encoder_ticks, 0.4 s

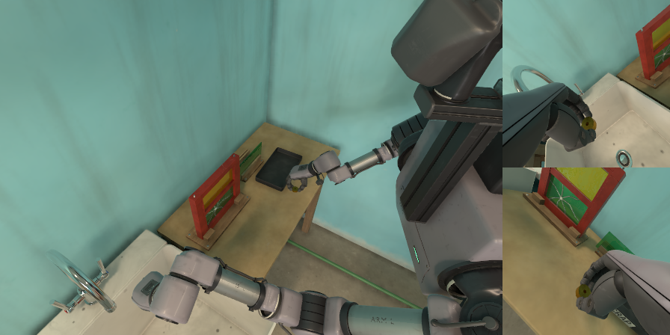R joints -45 47 111 1 -33 57, 282 -469 862, 0 0 -100, 97 -24 0, 19, tips 15 31 124, 22 66 125, 5 64 125, -12 43 56, -28 40 51. L joints 38 -12 88 5 -92 -23, 632 137 1083, 0 0 -100, -87 50 0, 19, tips 15 -32 124, 22 -66 125, 5 -66 125, -12 -43 56, -28 -40 51. Torso joints 563. Base. Camera 392 379 1828, 8 -70 -71, -99 -12 1
1531,2586,3310,2061,1677,2695,19,15,31,124,22,66,125,5,64,125,-12,43,56,-28,40,51,2478,1909,3046,2106,999,1782,19,15,-32,124,22,-66,125,5,-66,125,-12,-43,56,-28,-40,51,563,0,0,2048

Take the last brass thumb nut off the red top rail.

1519,2542,3200,1943,1728,2864,4,18,53,116,21,54,121,5,54,120,-12,43,56,-27,40,51,2479,1909,3046,2106,999,1782,4,18,-56,115,21,-53,121,5,-55,121,-12,-43,56,-28,-40,51,563,0,0,2048
